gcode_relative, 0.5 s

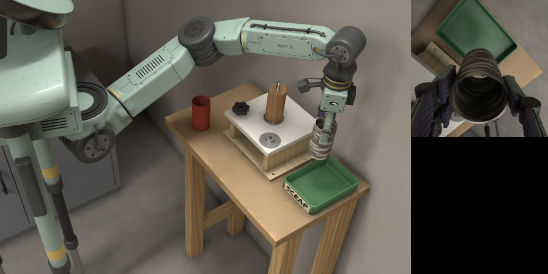R 796 -124 1007, -1 1 -100, -44 -90 0, 54. Base. Camera 253 -955 1897, 20 69 -70, 97 -26 2

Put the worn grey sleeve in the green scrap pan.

G91 G1 X3.9 Y-12.6 Z-77.0 A0.0 B0.0 C0.0 S48.0
